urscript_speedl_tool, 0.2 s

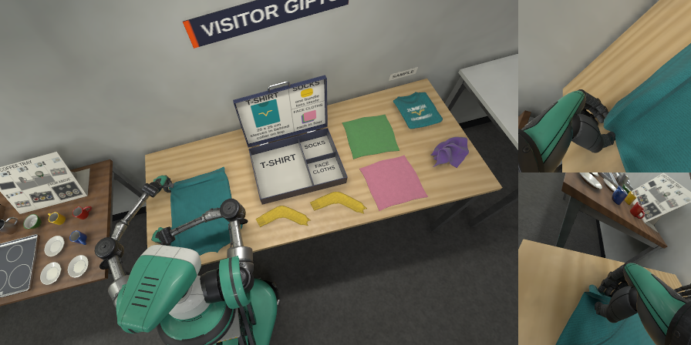R -732 1454 399, 0 100 0, -95 0 32, 19, tips 15 27 124, 21 59 126, 4 62 125, -12 65 121, -28 66 110. L -756 1455 724, 1 100 1, 14 1 -99, 25, tips 15 -22 124, 21 -63 126, 4 -62 125, -12 -60 122, -28 -64 109. Base. Camera 2270, -14 87 47, 99 16 0

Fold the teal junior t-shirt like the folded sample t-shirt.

speedl(in_tool([0.001, -0.007, 0.002, 0.00, 0.00, 0.00]), a=5) # right
rq_move(225) # right
set_thumb([0.001, 0.018, 0.001]) # right
set_index([0.000, -0.023, 0.001]) # right
set_middle([0.000, -0.013, 0.002]) # right
set_ring([0.000, -0.013, 0.000]) # right
set_little([0.000, -0.018, 0.000]) # right
speedl(in_tool([0.003, 0.007, -0.001, 0.00, 0.00, 0.00]), a=5) # left
rq_move(213) # left
set_thumb([-0.001, -0.017, 0.001]) # left
set_index([0.000, 0.018, 0.000]) # left
set_middle([0.000, 0.016, 0.000]) # left
set_ring([0.000, 0.019, 0.000]) # left
set_little([0.000, 0.016, 0.000]) # left
set_base([0.000, 0.000, 0.00])
